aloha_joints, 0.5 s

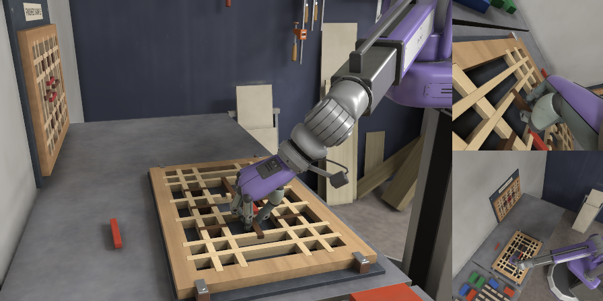R joints -56 73 136 -42 -53 46, 501 497 826, 15 -27 -95, 91 41 3, 6, tips 15 38 121, 24 59 122, 0 57 123, -8 29 64, -17 31 56. Torso joints 700. Base. Camera 519 1143 1202, 5 -94 -34, -100 -5 0
[-0.986, 1.272, 0.136, -0.741, -0.929, 0.811, 0.06, 0.015, 0.038, 0.121, 0.024, 0.059, 0.122, 0.000, 0.057, 0.123, -0.008, 0.029, 0.064, -0.017, 0.031, 0.056, 0.700, 0.000, 0.000, 0.000]

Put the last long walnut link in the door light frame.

[-0.970, 1.256, 0.133, -0.709, -0.872, 0.825, 0.00, 0.020, 0.068, 0.104, 0.021, 0.044, 0.117, 0.005, 0.042, 0.115, -0.008, 0.029, 0.064, -0.017, 0.031, 0.057, 0.700, 0.000, 0.000, 0.000]
